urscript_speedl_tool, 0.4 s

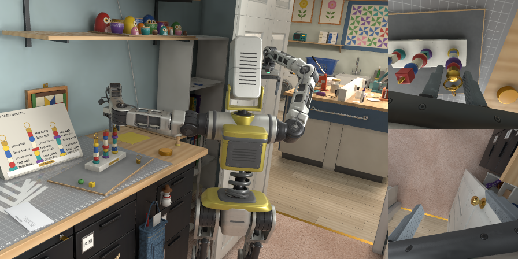R 408 325 1891, 0 100 0, -100 0 1, 110. L -375 551 1758, 0 100 0, 58 0 82, 35. Base. Camera 719, 2 29 96, 100 -7 0

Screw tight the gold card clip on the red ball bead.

speedl(in_tool([0.000, 0.000, 0.000, 0.00, 0.00, 0.00]), a=5) # right
rq_move(0) # right
speedl(in_tool([0.000, 0.000, 0.000, -0.01, -0.01, -2.01]), a=5) # left
rq_move(173) # left
set_base([0.000, 0.000, 0.000])
